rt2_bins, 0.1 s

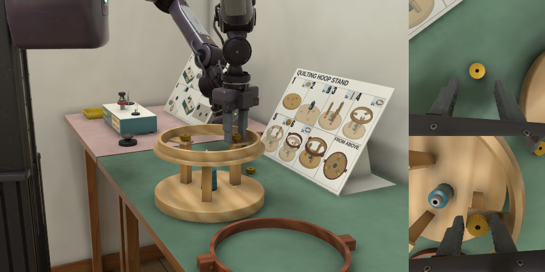R 435 -26 155, 0 0 -100, 86 50 0, 34. L 488 130 64, 37 -19 -91, -46 -89 0, 46. Base. Camera 218 -1120 471, 12 95 -27, 99 -13 0

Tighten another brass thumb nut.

0 129 128 128 128 128 147 177 128 128 128 128 128 128 148 128 128 128
